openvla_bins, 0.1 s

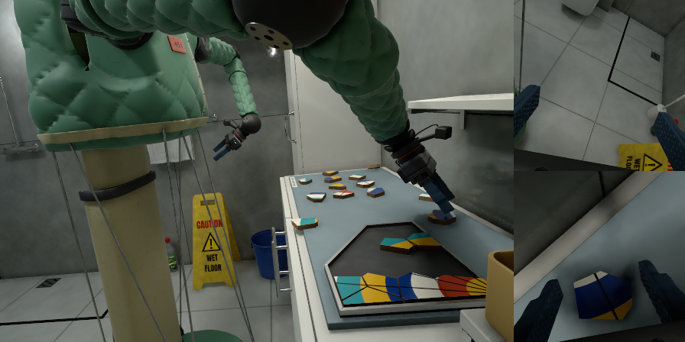R 421 66 676, 56 82 -15, -54 23 -81, 75. L -184 -80 1384, -77 62 14, -14 -38 91, 110. Camera 305, -11 -97 -20

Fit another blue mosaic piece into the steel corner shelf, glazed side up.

128 128 128 128 128 128 173 127 128 128 128 128 128 255
